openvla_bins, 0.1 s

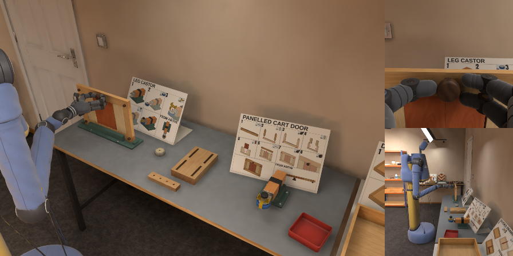R -511 -174 1821, 54 -47 70, 84 32 -44, 34, tips 0 -29 159, 15 27 160, -15 27 160. Base. Camera 1101, -2 -84 -54

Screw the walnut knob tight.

127 128 128 108 145 102 56 128 128 128 128 128 128 128 128 128 128 128 128
